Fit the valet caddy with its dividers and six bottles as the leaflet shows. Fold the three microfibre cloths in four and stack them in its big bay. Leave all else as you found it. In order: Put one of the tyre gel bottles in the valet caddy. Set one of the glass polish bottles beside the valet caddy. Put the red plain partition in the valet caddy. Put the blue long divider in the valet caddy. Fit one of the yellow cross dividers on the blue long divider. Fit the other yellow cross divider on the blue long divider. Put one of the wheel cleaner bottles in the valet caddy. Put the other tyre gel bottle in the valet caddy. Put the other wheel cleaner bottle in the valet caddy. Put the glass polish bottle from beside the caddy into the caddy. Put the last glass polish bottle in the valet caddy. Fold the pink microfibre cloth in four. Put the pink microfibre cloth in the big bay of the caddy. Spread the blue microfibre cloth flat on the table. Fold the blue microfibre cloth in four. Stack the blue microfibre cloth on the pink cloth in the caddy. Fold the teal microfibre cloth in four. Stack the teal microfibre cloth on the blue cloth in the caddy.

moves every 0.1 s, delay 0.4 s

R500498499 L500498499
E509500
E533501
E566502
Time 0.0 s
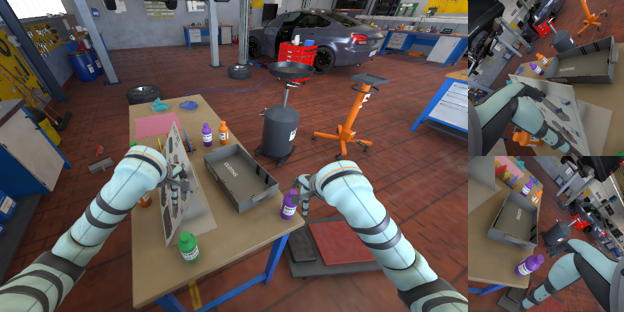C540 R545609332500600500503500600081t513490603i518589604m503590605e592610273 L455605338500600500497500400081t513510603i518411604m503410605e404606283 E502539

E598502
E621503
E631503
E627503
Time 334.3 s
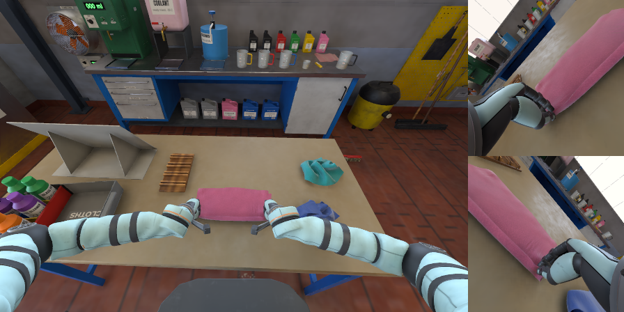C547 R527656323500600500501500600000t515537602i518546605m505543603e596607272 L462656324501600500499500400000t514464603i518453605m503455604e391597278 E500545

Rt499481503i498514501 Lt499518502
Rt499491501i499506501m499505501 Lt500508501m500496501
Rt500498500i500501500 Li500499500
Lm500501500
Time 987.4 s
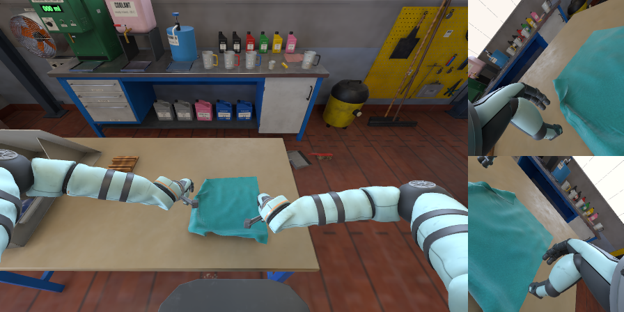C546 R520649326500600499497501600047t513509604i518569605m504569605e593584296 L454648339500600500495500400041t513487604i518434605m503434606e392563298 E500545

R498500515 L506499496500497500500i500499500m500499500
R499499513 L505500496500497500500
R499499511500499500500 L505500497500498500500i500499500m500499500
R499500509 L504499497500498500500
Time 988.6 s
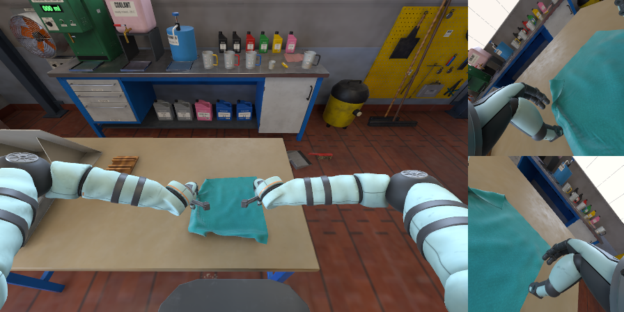C546 R518649340500600499495501600047t512509604i518569605m504569605e589580300 L459648336500600499506499400045t513490604i518432605m503432606e397568300 E500545

R501505499 L499506499e503502501
R501506499 L499507498
R501507499501500500500 L499507499
R500508498 L499508499501500500500
R500507498 L499508499
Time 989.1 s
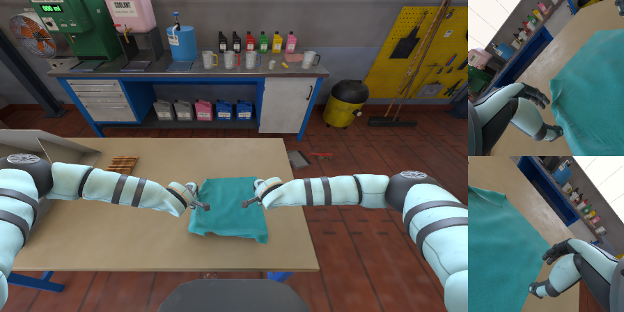C546 R519651340500600499495501600047t512509604i518569605m504569605e588581300 L459650336500600500506500400045t513490604i518432605m503432606e397569300 E500545

R501507499501500500500 L498508499
R501508499e498503500 L498508498
R501508499 L499508498501500500500
R501506499 L499507499
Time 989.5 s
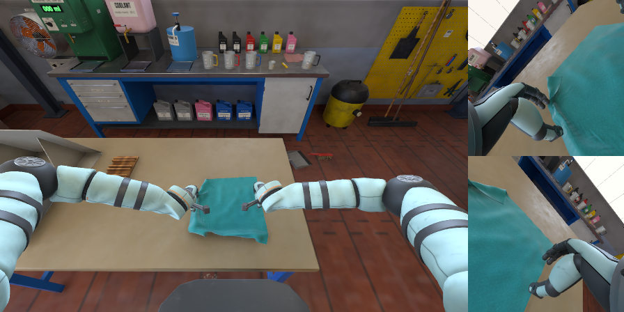C546 R519654340500600500495500600047t512509604i518569605m504569605e588583299 L459654336500600501506501400045t513490604i518432605m503432606e398571300 E500545

R501505499501500501500 L499506499
R500504499 L499505498
R500502498 L500503499
R501500499
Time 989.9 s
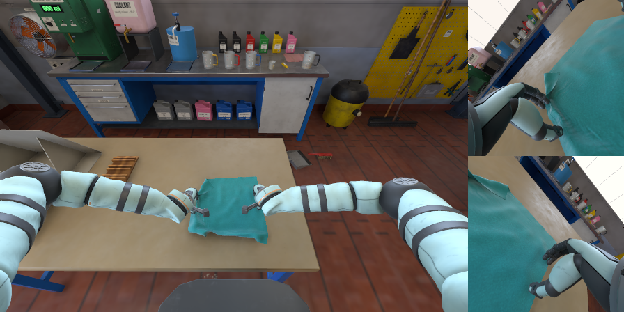C546 R519659340500600501495499600047t512509604i518569605m504569605e587585299 L458658336500600502506502400045t513490604i518432605m503432606e398574299 E500545

L500499499
R500499499
hold
hold
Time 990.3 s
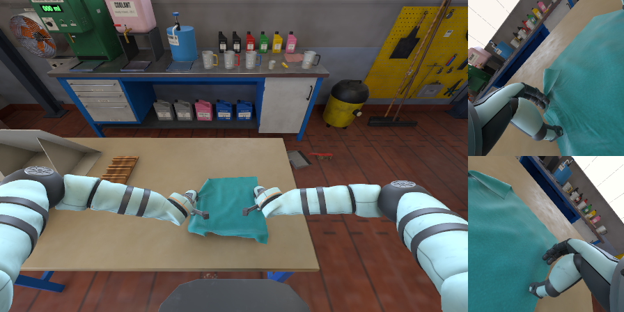C546 R519661340500600502495498600047t512509604i518569605m504569605e587586298 L458661336500600502506502400045t513490604i518432605m503432606e398576299 E500545

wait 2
R500499499
R500500499 L500499499
L499500499
R500500499 L497500499
L496500499
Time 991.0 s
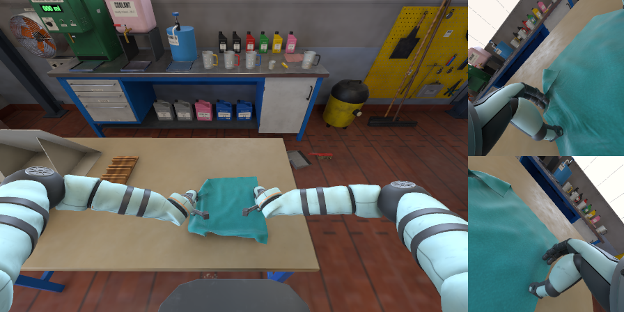C546 R519661340500600502495498600047t512509604i518569605m504569605e587586298 L458661336500600502506502400045t513490604i518432605m503432606e398576298 E500545

L496500499
Rt501500501 L496500499
L496500499
Rt501501501 L496500499
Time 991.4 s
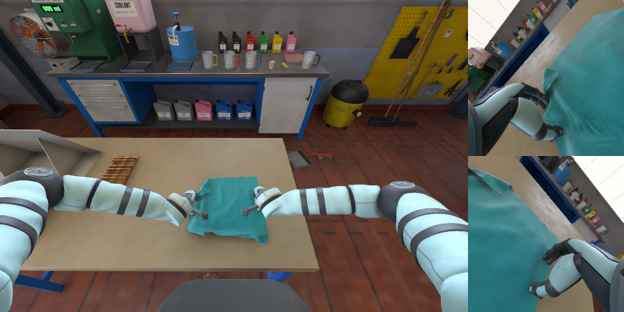C546 R519661340500600502495498600047t512509604i518569605m504569605e587587298 L457661336500600502506502400045t513490604i518432605m503432605e398576298 E500545

L496500499
R500500499 L496500499
L497500499m501499499
Rt501500500 L498500499
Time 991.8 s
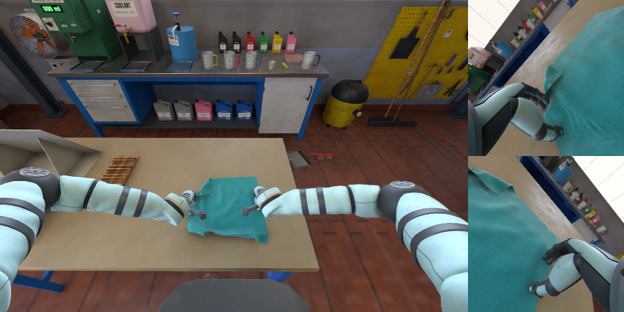C546 R519661341500600501495499600047t512510605i518569605m504569605e587587298 L455661336500600502506502400045t513490604i518432605m503432605e396575298 E500545

R500499499 Lt499501501
hold
Lm499500501
Rt501500499
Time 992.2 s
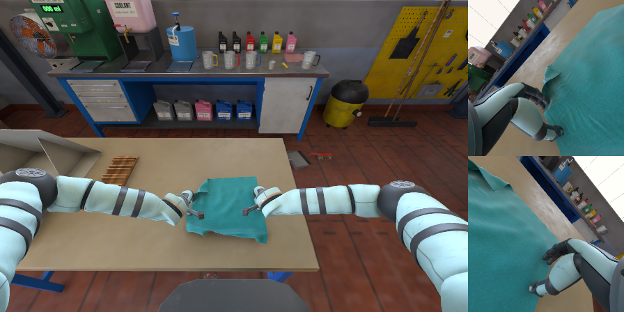C546 R519661341500600501495499600047t512510605i518569605m504569605e587586298 L454661336500600502506502400046t513490604i518432605m504431605e396575297 E500545

hold
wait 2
R500500499
R500501499 Lt498501499
R500502499
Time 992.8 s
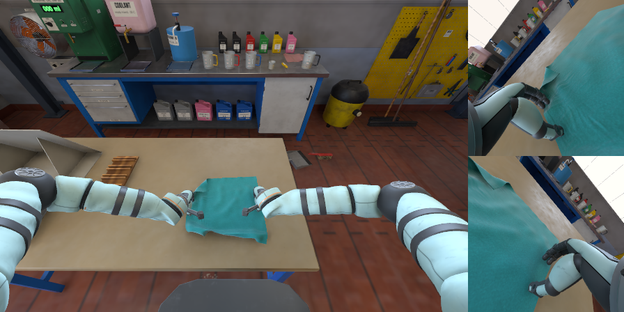C546 R519661340500600501495499600047t513510604i518569605m504569605e587587298 L454661336500600501506501400046t513490605i518432605m503431605e395575297 E500545

L500502499
Rt500500501
Rt500502501i500499500m500499500 Lt500499500i500501500m500502500
Rt500507500i500496500m500498500 Lt501493500i500504500
Rt501518497i500489499m500494499 Lt501482498i500511499m500506499
Rt502529493i500482497m500491498 Lt502472494i499517497m501509498
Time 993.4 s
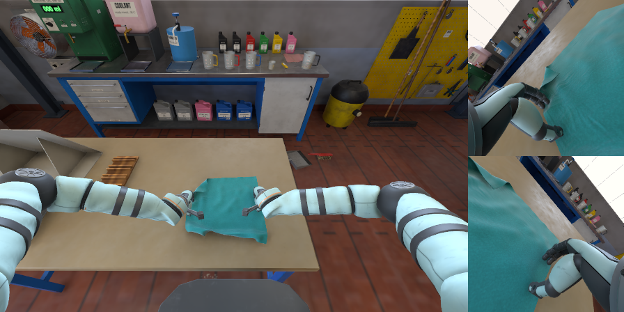C546 R519661341500600502495498600047t513510604i518569605m504569605e587587298 L454661336500600502506502400046t512490604i518432605m503431605e396575297 E500545

Rt502526494i500484497m500491499 Li499515497m501509498
Rt501514497m500492499 Lt501488497m500508499
R501501499t500500501i500497500m500496500 L500500499t499518504i501488502m500496502
Rt499494503i500501501m500498501 Li501484503m499493503
R500498498i500501501m500498501 L500498498m500491503
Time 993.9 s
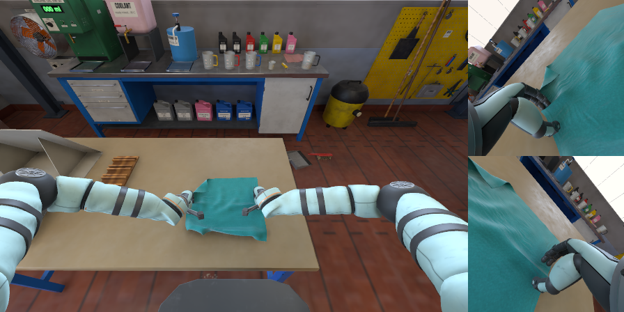C546 R519661341500600501495499600016t514530601i518556604m504561603e587587298 L454661336500600501506501400017t513471601i517445604m504438604e396575297 E500545

Rt500498502i500500501 Lt499512502i501491501m500493502
Ri500499500m500498500 Lt500509501i500498500m500495501
Rt500502500i500498500m500498500 L500501500i500502500
Rt500502499i500498500m500497500 Lt500507501
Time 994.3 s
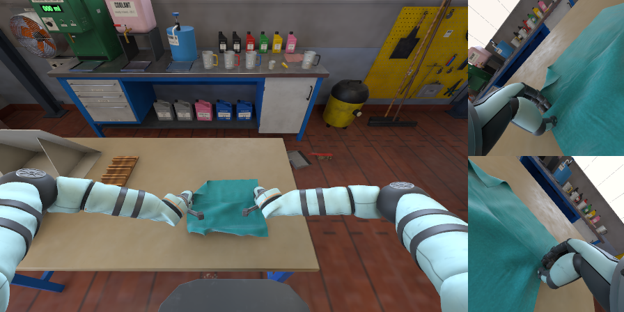C546 R519662341500600502495498600007t514534601i518551603m504556603e587587298 L454661336500600502506502400028t513478603i518438605m503438605e395575297 E500545

Rt500500501i500500501m500499501
Rt500502500i500498500m500498501 Lt500500501i500502500m500502500
R500501499t501513495i499491497m500494499 Lt500496500i500505500m500506500
Rt503525486i499482492m500489496 Lt501495500i500505500
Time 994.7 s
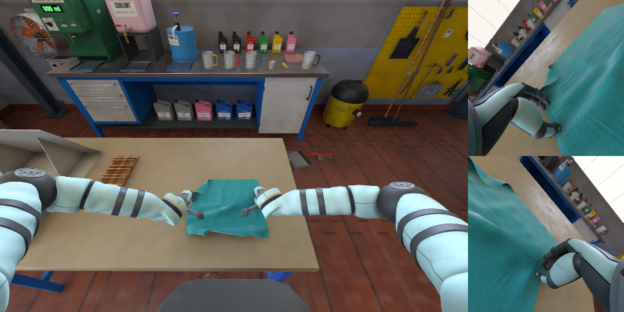C546 R519661341500600502495498600007t514533602i518550603m504554604e587587298 L454661336500600502506502400038t512485604i518434605m504435606e395575297 E500545

R500502499t504527484i499481491m500489496 L500501499t501494500i500505500m500506500
Li500505500m500506500
Rt504527484i499480490m501492496 Lt500494500i500505500m500506500
Rm501492496 Lt500494500i500505500m500506500
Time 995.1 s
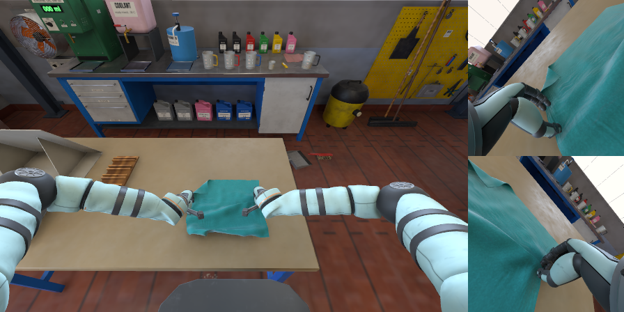C546 R519661341500600502495498600000t514536602i517548604m504550604e587587298 L454661336500600501506501400034t512485605i518438605m503438606e395575297 E500545

R500503500t503528483i499479490m501491496 Lt500493499i500505500m500506499
Rt503528483m500491496 Lt500493499i500505500m500506499
R500502499 Lt500494500i500506500m500506500
Ri499478489m499491495 Li500506500m500505500
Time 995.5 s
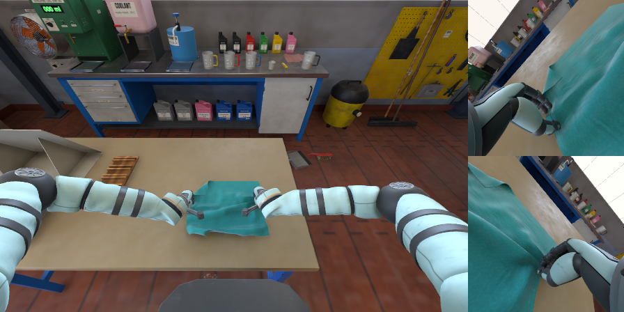C546 R519662341499600502495498600000t515537602i518547604m504547603e587587298 L454661336500600501506501400023t512480605i518444605m504444606e395575298 E500545

L500502500t500496500i500506500m500505500
Rt504529482 L500502500t500494500i500506500m500506500
Lt500494500i500506500m500505500
Rt504530482m502491496 L500501500t501494500i500507499m500506500
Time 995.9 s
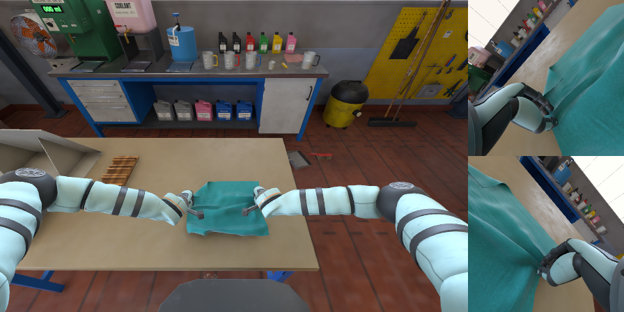C546 R519661341499600502495498600000t514536602i517547604m504546604e587587299 L454661336500600501506501400010t512473605i518450606m504451605e396575298 E500545

Lt501497499i500503499m500502499
Lt502482494i498512495m500507497
Ri499477488 Lt504468484i497521489m501511493
R501502500m500491495 Lt506460476i497527484m501514491
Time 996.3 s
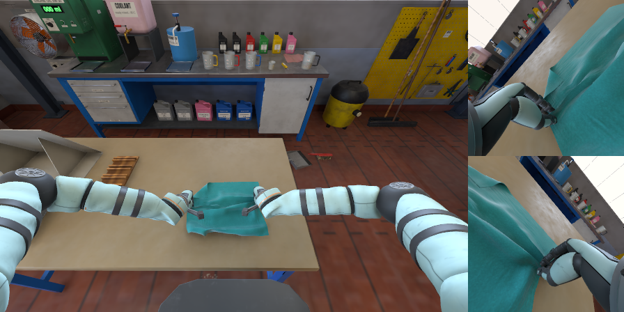C546 R519661341499600502495498600000t514536602i517547604m502545603e587587299 L454661336500600502506501400001t512470605i518456606m503457606e395575298 E500545

hold
Rt504531481m500490495
hold
hold
hold
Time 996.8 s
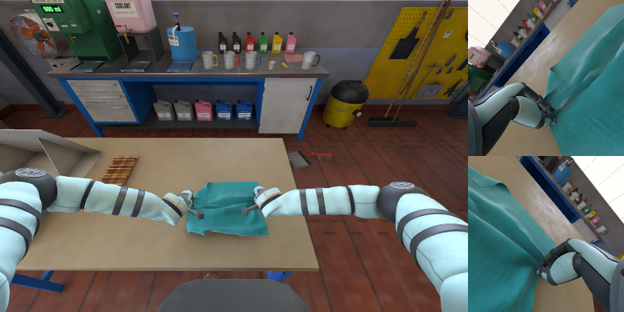C546 R519661341499600502495498600000t514536603i517547605m503545604e587587299 L454661336500600502506502400000t512469605i518457606m504459605e396575298 E500545

L500502500
Ri499476487
hold
L500501500
R500503499
hold
R501502499
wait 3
L500502499
hold
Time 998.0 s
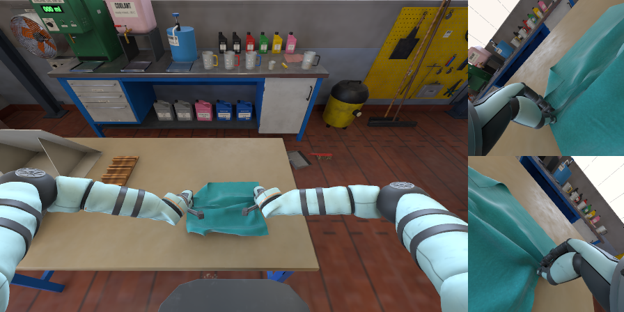C546 R519661341499600502495498600000t514536603i517547605m502545604e587587299 L454661336500600502506502400000t512469605i518457606m504459605e396575298 E500545

hold
R500498499 L500497500
R500494499 L501492500
R500488500t504531480 L502487501499500500500
R501483500499500499500 L502483501
R500481500 L502481501
R500481500 L502480501
R500481501 L501481503499500500500
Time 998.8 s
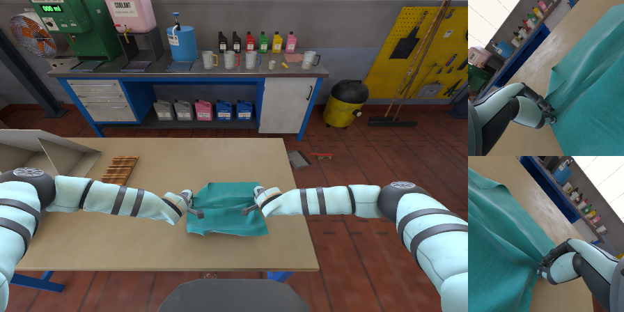C546 R519660340499600501495499600000t514537603i517547605m503542603e587587298 L454660336500600502506502400000t512469605i518457606m504459605e395574297 E500545

R501481503499500500500e502486505 L501481504e501485505
R501482504e502486506 L502481505
R502482504e502489504 L502481505
R501481503500501500500e502490503 L501482505500501500500
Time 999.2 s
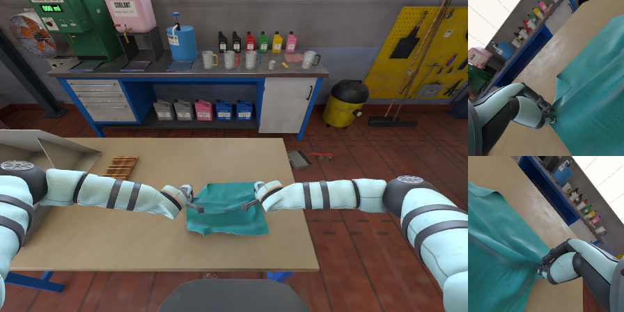C546 R519652341500600501495499600000t514538602i518547605m503541602e589582300 L455651337500600501506501400000t512469605i518457606m504459605e394568298 E500545

R501481503e502489503 L501481505
R501482504e502489503 L501481505500501500500
R501482504500501500500e502489503 L501481506
R502481504 L502482506
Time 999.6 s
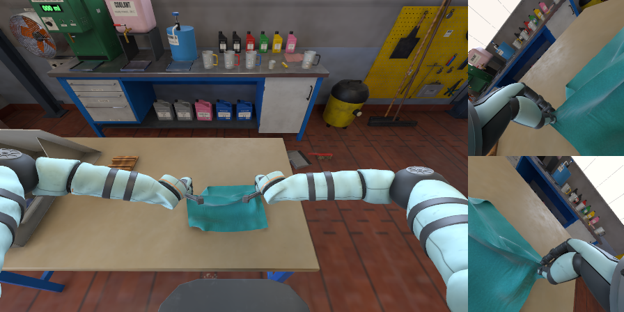C546 R520644343500600500495500600000t514538602i518547605m503541602e590576301 L455643339500600500506500400000t512469605i518457606m504459605e393562299 E500545

R502482505 L502482506500501500500
R502483505500501500500 L502482507
R501482506 L502483508500501500500
R502482506500501500500 L502483509
